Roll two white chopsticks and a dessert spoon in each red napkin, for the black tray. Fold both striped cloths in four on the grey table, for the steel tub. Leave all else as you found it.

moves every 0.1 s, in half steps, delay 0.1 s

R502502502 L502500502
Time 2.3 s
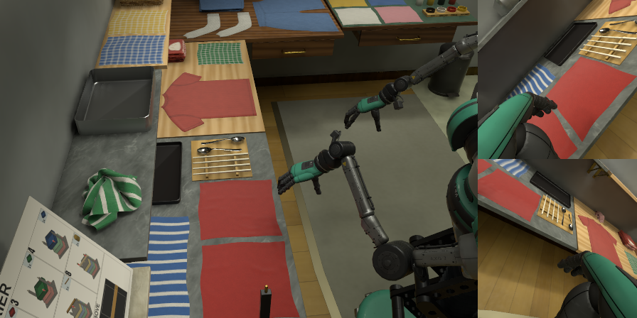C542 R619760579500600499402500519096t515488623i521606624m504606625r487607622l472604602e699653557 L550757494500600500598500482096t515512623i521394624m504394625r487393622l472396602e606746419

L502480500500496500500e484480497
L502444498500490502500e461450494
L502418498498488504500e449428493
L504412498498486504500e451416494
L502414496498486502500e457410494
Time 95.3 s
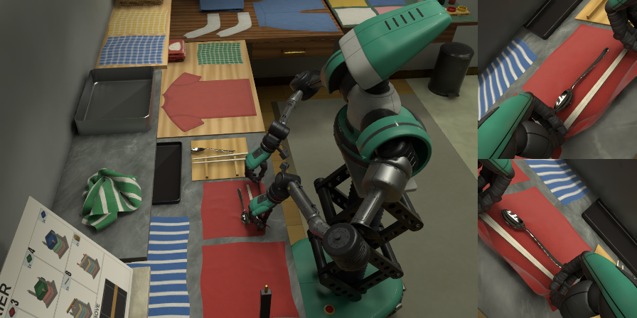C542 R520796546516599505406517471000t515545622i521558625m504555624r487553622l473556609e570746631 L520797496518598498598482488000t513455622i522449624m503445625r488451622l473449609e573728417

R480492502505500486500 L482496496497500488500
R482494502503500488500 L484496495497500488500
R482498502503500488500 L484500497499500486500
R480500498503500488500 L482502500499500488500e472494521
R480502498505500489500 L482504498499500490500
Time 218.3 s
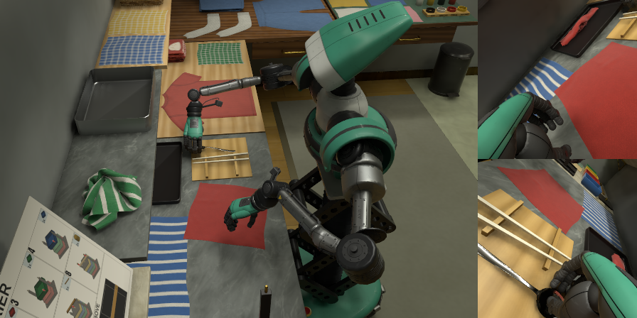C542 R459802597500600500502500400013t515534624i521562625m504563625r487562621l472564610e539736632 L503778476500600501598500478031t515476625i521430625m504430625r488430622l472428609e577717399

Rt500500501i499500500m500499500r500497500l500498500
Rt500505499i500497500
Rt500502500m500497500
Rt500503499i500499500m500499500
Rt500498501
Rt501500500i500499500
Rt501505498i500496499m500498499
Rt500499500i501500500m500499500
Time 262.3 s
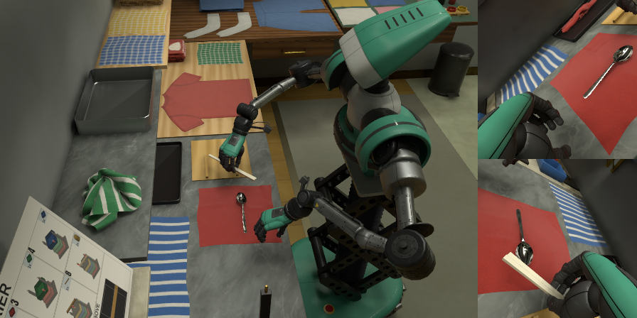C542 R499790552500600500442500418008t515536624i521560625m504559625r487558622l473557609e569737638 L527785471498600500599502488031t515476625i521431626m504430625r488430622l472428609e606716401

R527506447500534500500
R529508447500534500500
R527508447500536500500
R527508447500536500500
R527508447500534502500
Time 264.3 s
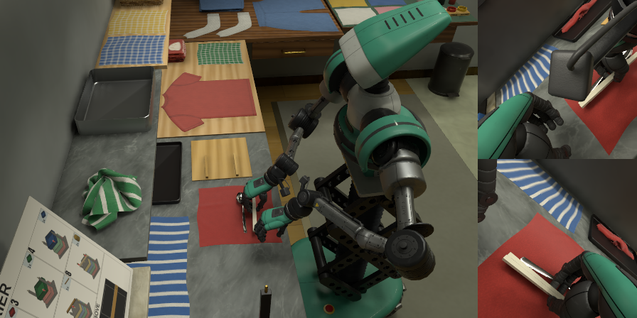C542 R517798509500600500400500491008t515536624i521559625m504559625r487558622l473557609e568765593 L527785471498600500599502488031t515476625i521431626m504430625r488430622l472428609e606716401

Rr500499500
hold
hold
Rr500498499
hold
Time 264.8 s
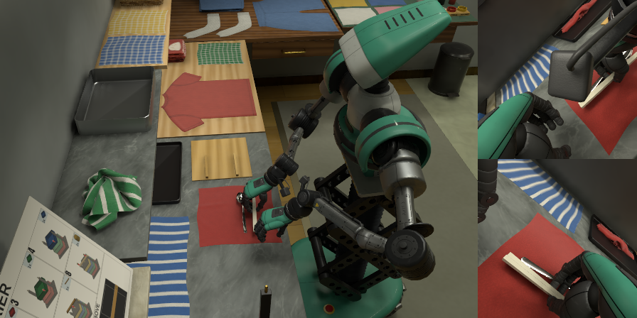C542 R517798509500600500400500491008t515536624i521559625m504559625r487558622l473557609e568765593 L527785471498600500599502488031t515476625i521431626m504430625r488430622l472428609e606716401

hold
Rr500499500
hold
hold
Rr500498499
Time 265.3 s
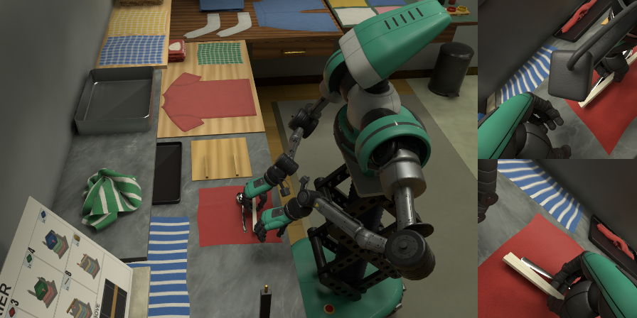C542 R517798509500600500400500491008t515536624i521559625m504559625r487558622l473557609e568765593 L527785471498600500599502488031t515476625i521431626m504430625r488430622l472428609e606716401

hold
hold
hold
hold
Rt499509497r501499500
hold
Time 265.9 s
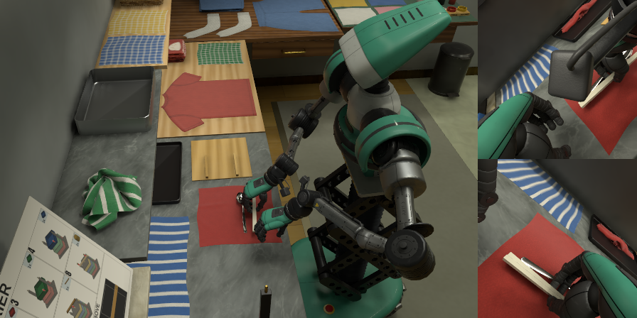C542 R517798509500600500400500491008t515536624i521559625m504559625r487557622l473557609e568765593 L527785471498600500599502488031t515476625i521431626m504430625r488430622l472428609e606716401

hold
Rt500508498r500498499
Rm501498499
hold
Rt501509497
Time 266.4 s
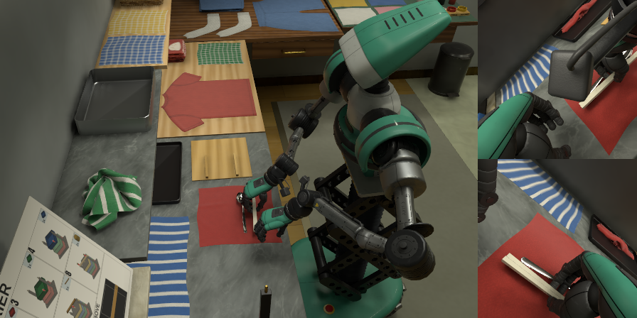C542 R517798509500600500400500491009t514535624i521559625m504559625r487557622l473557609e568765593 L527785471498600500599502488031t515476625i521431626m504430625r488430622l472428609e606716401

Rt501510497m500499500r500499500
hold
hold
Rt500509497m500499499r500498499
hold
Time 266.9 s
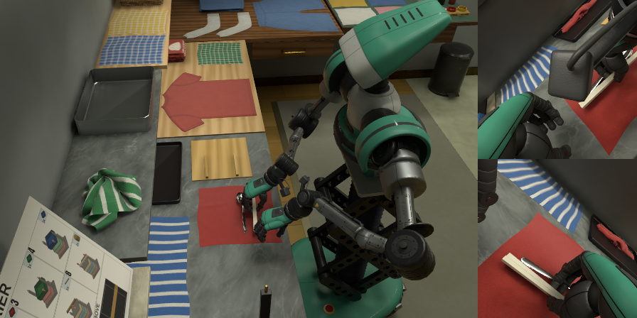C542 R517798509500600500400500491008t515536624i521559625m504559625r487558622l473557609e568765593 L527785471498600500599502488031t515476625i521431626m504430625r488430622l472428609e606716401

hold
hold
Rr501499500
hold
hold
hold
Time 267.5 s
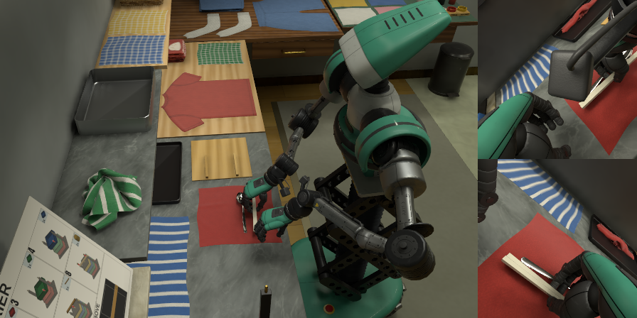C542 R517798509500600500400500491008t515536624i521559625m504559625r487557622l473557609e568765593 L527785471498600500599502488031t515476625i521431626m504430625r488430622l472428609e606716401

Rr500498499
hold
hold
hold
Rr500499500
hold
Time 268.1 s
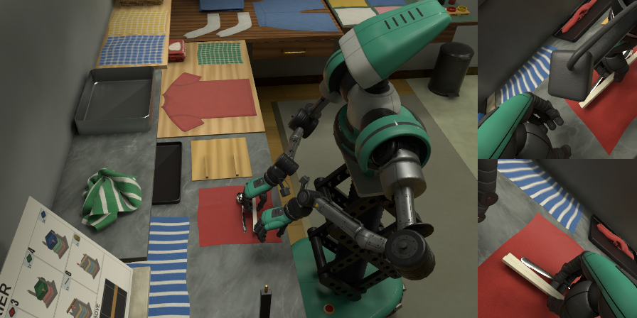C542 R517798509500600500400500491008t515536624i521559625m504559625r487557622l473557609e568765593 L527785471498600500599502488031t515476625i521431626m504430625r488430622l472428609e606716401

Rt501509497
Rr500498499
hold
hold
hold
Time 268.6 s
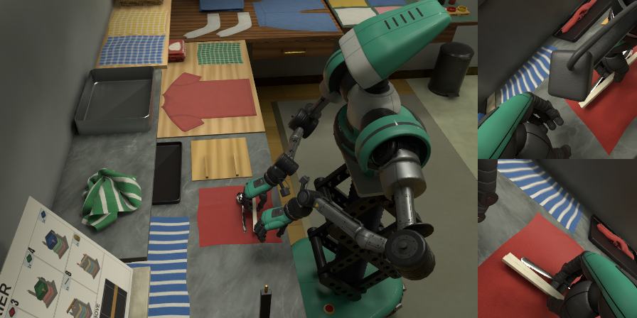C542 R517798509500600500400500491008t515536624i521559625m504559625r487557622l473557609e568765593 L527785471498600500599502488031t515476625i521431626m504430625r488430622l472428609e606716401

R500510500500496500500
R498518500500492500500
R498522500500492500500
R498518500500492500500
R500512500t500509497
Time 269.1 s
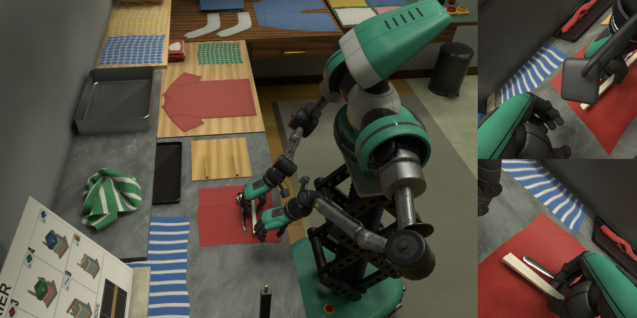C542 R516801509500600500401500487008t515536624i521559625m504559625r487557622l473557609e568765595 L527785471498600500599502488031t515476625i521431626m504430625r488430622l472428609e606716401

hold
hold
hold
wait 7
R502504500
R502506500
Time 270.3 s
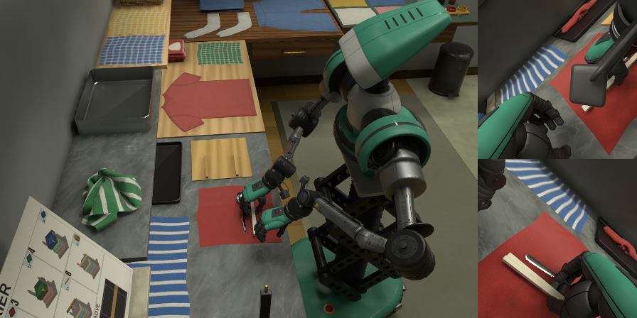C542 R516802509500600500401500485008t515536624i521559625m504559625r487557622l473557609e568765595 L527785471498600500599502488031t515476625i521431626m504430625r488430622l472428609e606716401

R504508500
R504508502
R502508502
R502510502
R502510500
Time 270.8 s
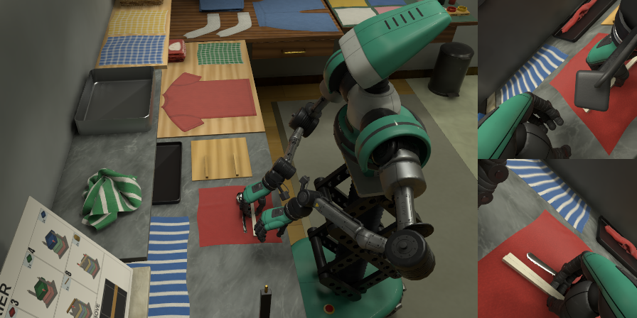C542 R516804509500600500401500485008t515536624i521559625m504559625r487557622l473557609e568765595 L527785471498600500599502488031t515476625i521431626m504430625r488430622l472428609e606716401

R502510500m499500500
R502500502t501511497i500495499m500498500r501497499
hold
Ri500495498
Rt501511497i500493498m500497499l500499500
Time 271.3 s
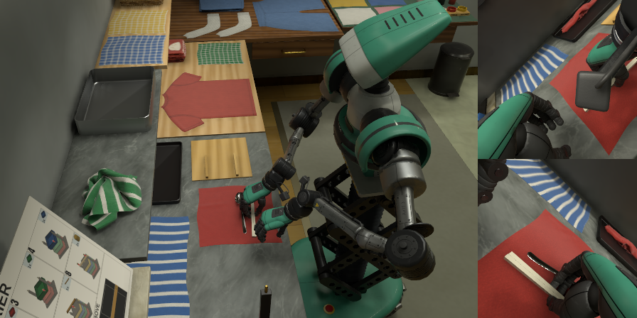C542 R516804509500600500401500485008t516536624i521560626m504559625r487556622l473557609e569765595 L527785471498600500599502488031t515476625i521431626m504430625r488430622l472428609e606716401

hold
hold
Rt500512496l499499500
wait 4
Ri500492497
hold
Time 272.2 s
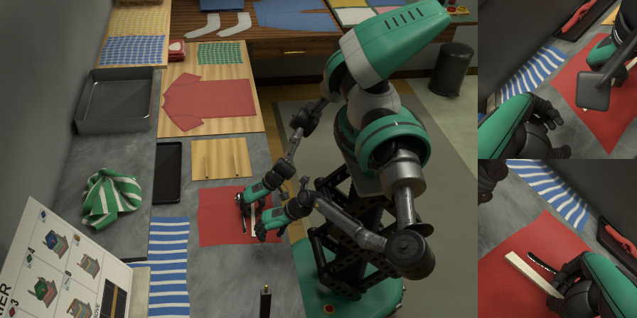C542 R516804509500600500401500485008t516536624i521560626m504558625r487556622l472555609e568765595 L527785471498600500599502488031t515476625i521431626m504430625r488430622l472428609e606716401

Rt500511497i500493498r500499499
R504500500500498500500t500505498i499497499m500501500r500502500l500504500
Rt499497500i500503500m500505500r500505500l500507500
R502500500t499493500i500505499m500506500l500507500
Rt499492500m500505500r500508500l500507500
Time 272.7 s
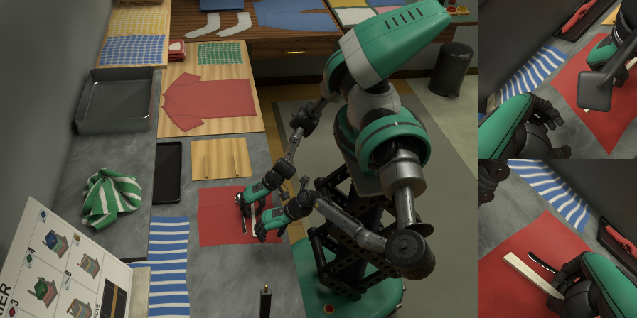C542 R516804509500600500401500484010t516535624i521561626m504560625r487558622l472559609e568765595 L527785471498600500599502488031t515476625i521431626m504430625r488430622l472428609e606716401

Ri500503500r500506500l500506500
Rt500498500r500504500
hold
hold
R502492502
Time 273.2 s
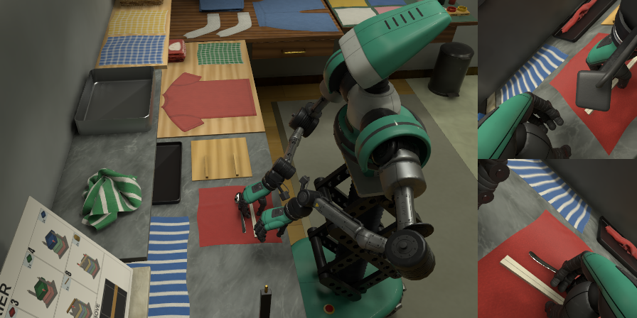C542 R516804509500600500401500484022t515528624i521565625m504565625r487565622l472567609e568765595 L527785471498600500599502488031t515476625i521431626m504430625r488430622l472428609e606716401

R502482502
R502478500
R502478500
R502478500
R504480504t500499500i500501500m500501500r500501500l500501500
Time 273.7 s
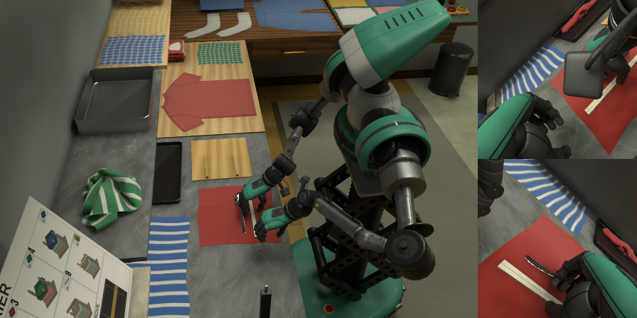C542 R516799509500600500401500484021t515528624i521565625m504565625r487565622l472567609e568765595 L527785471498600500599502488031t515476625i521431626m504430625r488430622l472428609e606716401

R510484521498496502500
R516488545500492502500t500498500i500502500m500502500r500502500l500502500
R521488556500490502500m500502500l500502500 L504500502
R523488556500490502500t500497500i500502500m500503500r500503500l500503500
R521490554500490500500i500502500m500502500r500502500e507480560
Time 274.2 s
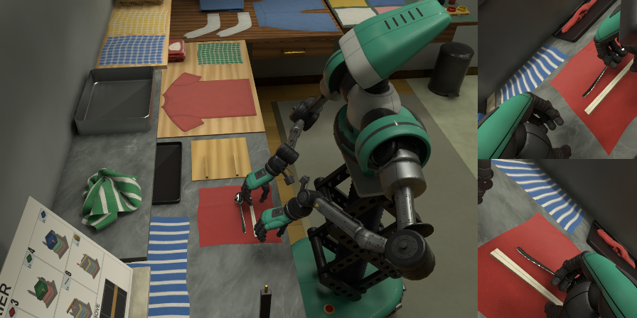C542 R519794519498600500403498477026t515526624i521567625m504567625r487568622l472570609e571763607 L527785471498600500599502488031t515476625i521431626m504430625r488430622l472428609e606716401

R521490552500490500500t500497500i500503500m500502500r500503500l500503500e505476560
R521490554500490502500i500502500
R521492552500492502500m500501500r500501500l500501500
R513494533
hold
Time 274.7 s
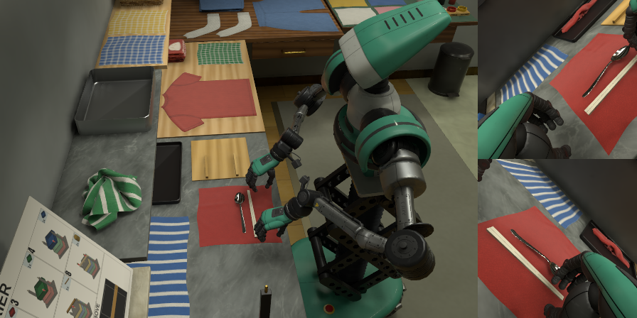C542 R524792532497600499405497470031t515524624i521570625m504570625r487570622l472572609e575757622 L527785471498600500599502488031t515476625i521431626m504430625r488430622l472428609e606716401

hold
hold
hold
hold
R502504502
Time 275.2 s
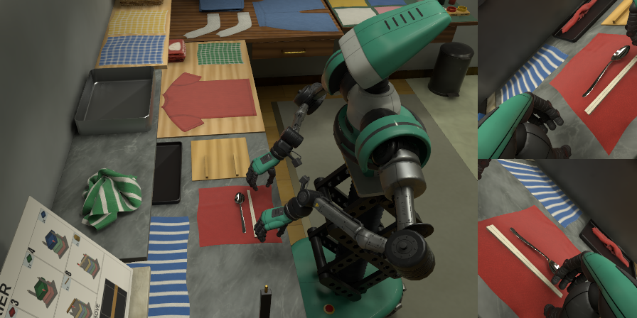C542 R524791532498600499404498471031t515524624i521570625m504570625r487570622l472572609e575757622 L527785471498600500599502488031t515476625i521431626m504430625r488430622l472428609e606716401

hold
hold
hold
R507508505 L504514520
R511514511 L506526542
R511518513 L507530554
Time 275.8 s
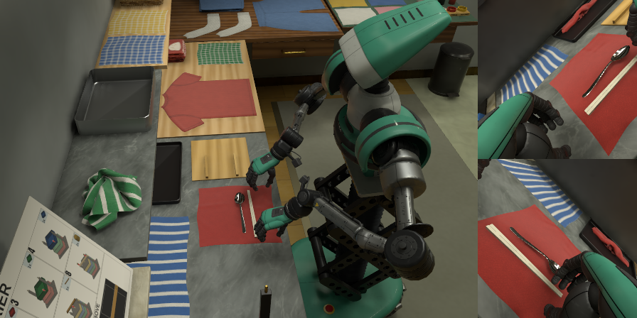C542 R524792532498600499404497471031t515524624i521570625m504570625r487570622l472572609e575757623 L527785473498600500599502488031t515476625i521431626m504430625r488430622l472428609e605718402

R511518513500498500500 L507530552
R511518513 L507530552
R511518513 L506530548
R509518509 L507528533
R507520505 L505526516
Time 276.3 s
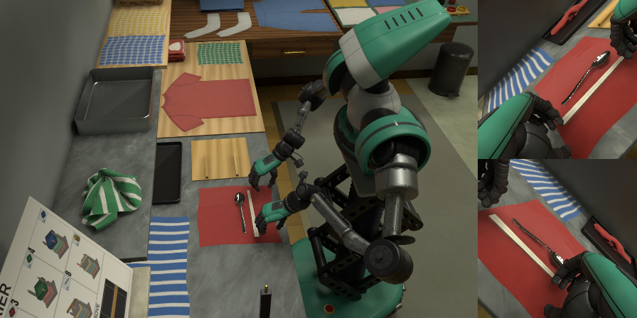C542 R526797536498600499405498470031t515524624i521570625m504570625r487570622l472572609e579755627 L528794487498600500599502488031t515476625i521431626m504430625r488430622l472428609e598735410

R504520504 L505526506
R504520502 L505526506
R506520501 L503526506
R506520503 L503524506
L504516504
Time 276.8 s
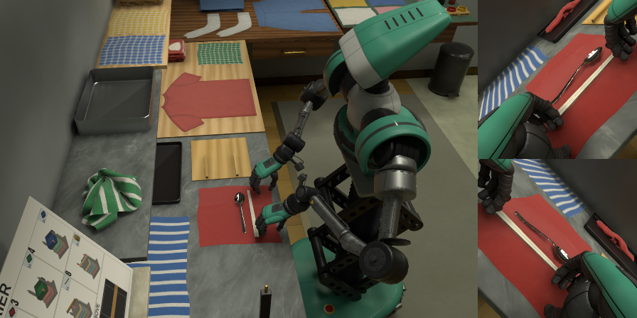C542 R527802537498600499405498470031t515524624i521570625m504570625r487570622l472572609e581756627 L528801489498600500599502488031t515476625i521431626m504430625r488430622l472428609e598739412

R502506502 L504508502
R502502500
hold
hold
R502506500 L502506500
R502510500 L502508500
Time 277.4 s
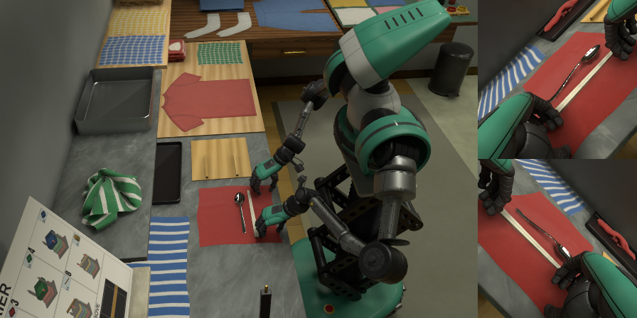C542 R527803537498600499405498470031t515524624i521570625m504570625r487570622l472572609e581756627 L528802490498600500599502488031t515476625i521431626m504430625r488430622l472428609e598739412

R502510500 L502508500
L502504500
hold
hold
R502504502
R502508502
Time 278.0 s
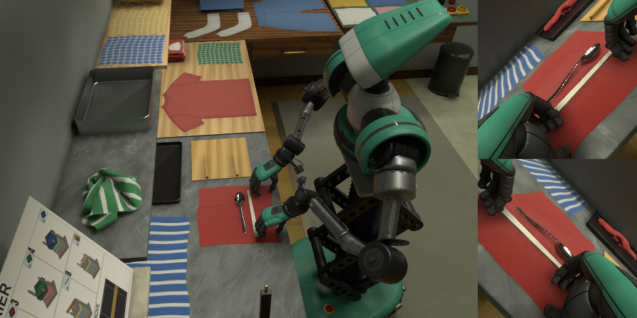C542 R527804537498600499405497470031t515524624i521570625m504570625r487570622l472572609e582756627 L528803490498600500599502488031t515476625i521431626m504430625r488430622l472428609e598740412

R502510502
R504512502
hold
R502512502
Rt501500501
Rt501500501
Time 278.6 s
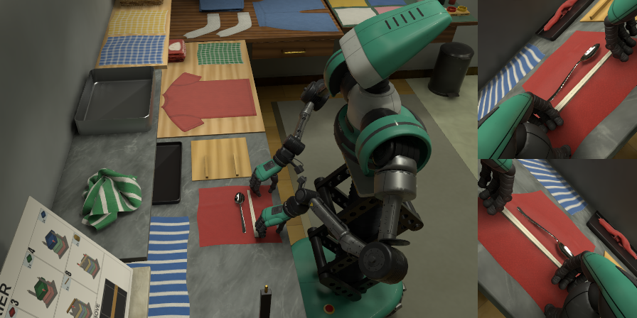C542 R527804537498600499405498470031t514524624i521570625m504570625r487570622l472572609e582756627 L528803490498600500599502488031t515476625i521431626m504430625r488430622l472428609e598740412

R502510502
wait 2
Rt501503500i500499500m500499500r500495500l500495500
Rt501508498i500496499m500498499r500494500l500494500
R500510500t501512497i500494499m500497499
Rt502515496i499493498m500497499r500497500l500497500
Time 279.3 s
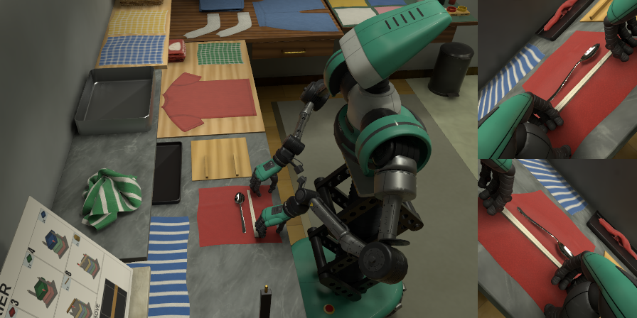C542 R527804537498600499405498470027t515526624i521567625m504568625r487566622l472568609e581756627 L528803490498600500599502488031t515476625i521431626m504430625r488430622l472428609e598740412

R498508500t501508499i500497500
Rt501506499i500497500m500498500
R500508500t500504499i500497500m500498500r500498500l500498500
Rt500505499m500497500r500497500l500497500
R502510500i500497499m500497500r500497500
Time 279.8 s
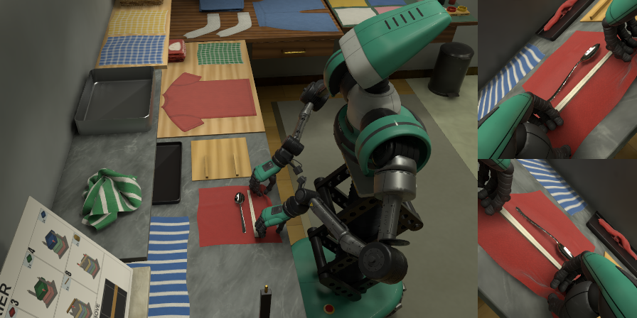C542 R526805536497600499405497470007t516540621i521560624m504564624r487562622l472564609e581756627 L528803490498600500599502488031t515476625i521431626m504430625r488430622l472428609e598740412

R502510500l500498500
R502510500t500502500i500498500m500498500r500498500l500498500
R502510502i500498500r500498500
R502510502t500503499l500498500
Ri500498500m500498500r500498500
hold
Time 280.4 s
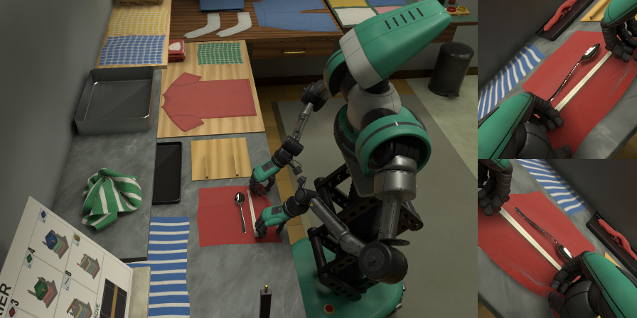C542 R525805536497600499405497470003t516542621i521558623m504561624r487559622l473561609e581757626 L528803490498600500599502488031t515476625i521431626m504430625r488430622l472428609e598740412

Rl500499500
hold
Rt500503499i500499500
L502504500
Ri500498500 L502506500
Rm500498500r500499500l500499500 L502510502
L502512502
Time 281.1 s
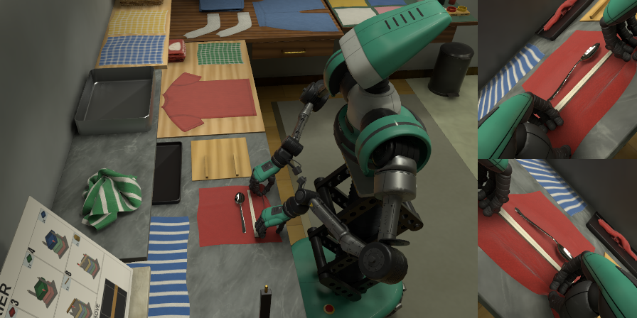C542 R525805536497600499405497470001t517542621i521557623m504560624r487558622l473560609e581757626 L528803490498600500599502488031t515476625i521431626m504430625r488430622l472428609e598740412

Rt499504499 L502510500
L502510500
L502510500
Rt499503500r500499500l500499500
Rt499502500 L502510498
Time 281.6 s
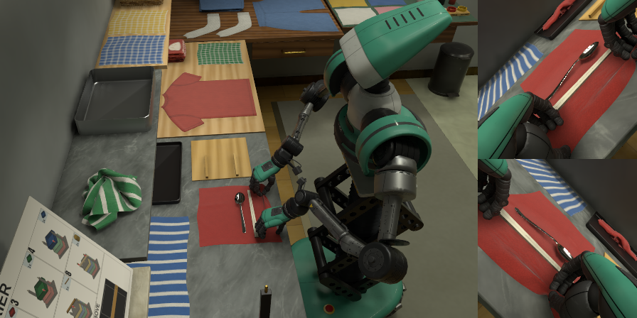C542 R525805536497600499405497470001t517542622i521557624m504560624r487556622l473558609e581757626 L528805490498600500599502488031t514476624i521431626m504430625r488430622l472428609e598740413

Rt499501500i500499500m500499500
Rt499500500r500499500l500499500 Lt501500500i500499500
Rt499498501i500500501
Rt499497501m500499501
Rt499497501i500501501 Lt501498500i500502500r500504500l500504500
Rt499497501r500499500l500499500 L500510498t501493499i500504499m500502500r500506500l500506500
Rt499497501 Lt501487497i500507498m500503499
Rt499496501 L498510498t502485496i500507498m500504499l500503500
Ri500502501 L498508500t501489497i500505499r500502500l500502500
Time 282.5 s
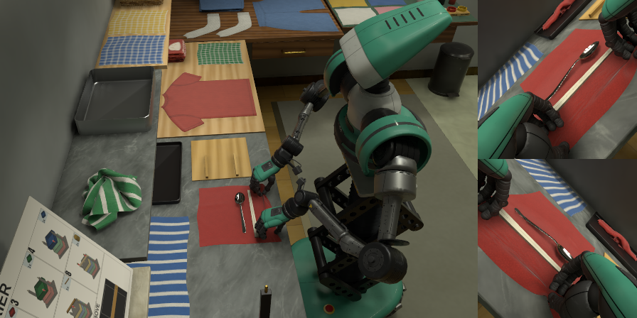C542 R525805536497600499405497470002t516541622i521556624m504559625r487555622l473557609e581757626 L528805490498600500599502488020t515469623i521436624m504432624r488435622l472433609e598740413

Rt499495502
Ri500503501 L502508500t500497500i500502500m500501500r500502500l500502500
L500508500i500502500m500502500r500502500l500502500
R504514502r500499500l500499500 Lt499508504i500499502m500502502r500501500l500501500
L500506498
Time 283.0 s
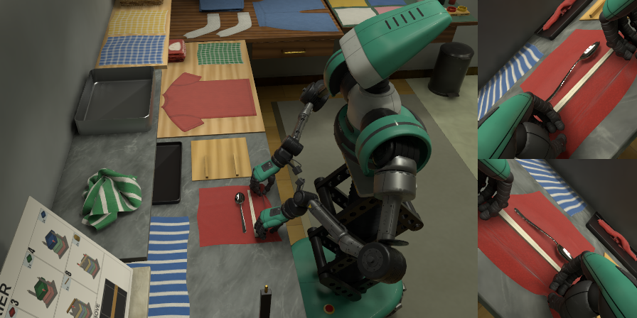C542 R525805536497600499405497470003t516540623i521557625m504559625r487555622l473557609e581757626 L527805490498600500599502488007t516460621i521441623m504436623r488438622l472436609e597741413

Lt499505503i500499502m500502502r500501500l500501500
L500510498t499502501i500498501m500499501r500503500l500503500
Lt500495499i500502500m500501500r500505500l500505500
Lt501489497i500505498m500502499r500505500l500505500
Lt500491497
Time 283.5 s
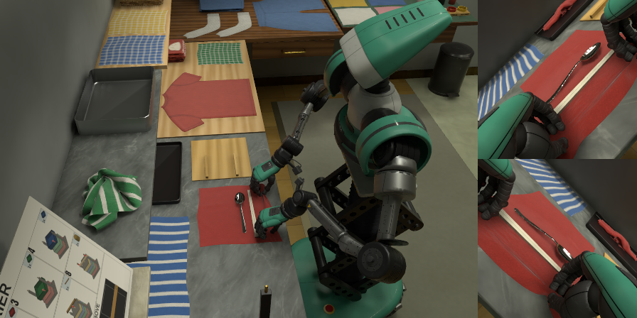C542 R525805536497600499405497470003t516540623i521557625m504559625r487554622l473556609e581757626 L526805490498600500599502488009t516464624i521441625m504438625r488442622l472440609e597741413

Lt500495499i500502500
Lt499502501i500499501
Lm500499501
L506502499t500503501i500498501
L506490499500498500500t500505501i500496501m500499501r500498500l500498500
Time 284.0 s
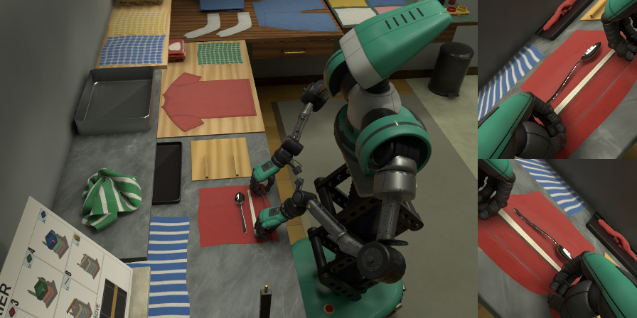C542 R525805536497600499405497470003t516540623i521557625m504559625r487554622l473556609e581757626 L526805490498600500599502488001t515458623i521444624m504440624r488444622l472442609e597741413

L504486500t500510502i500493501m500497501r500493500l500493500
L504492500t499510502i500493501m500496501r500492500l500493500
L504498500t500509501i500494500m500496500r500493500l500493500
L506500499498500502500t500507500i500495500m500496500r500494500l500494500
Li500497500
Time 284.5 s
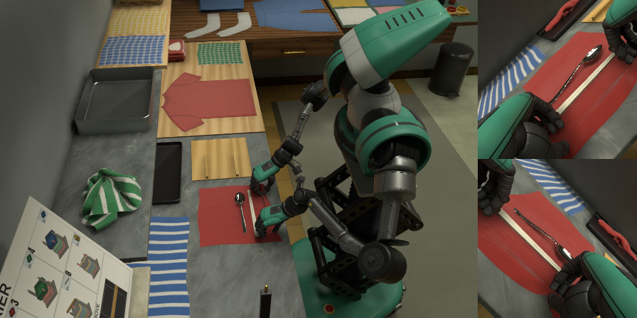C542 R525805536497600499405497470003t516540623i521557625m504559625r487554622l473556609e581757626 L527803490497600500599503489021t515471625i521435625m504435625r488435622l472433609e598740413

L506502499t500505500i500495500m500495500r500495500l501495500
hold
Ll500497500
hold
hold
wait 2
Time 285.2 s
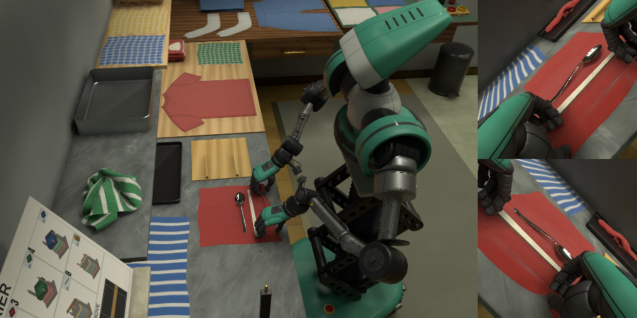C542 R525805536497600499405497470003t516540623i521557625m504559625r487554622l473556609e581757626 L528803490497600500599503489030t515476625i521430625m504430625r488430622l472427609e598740412

L506506499502502500500
L510510499
hold
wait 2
L502504500
L502508500
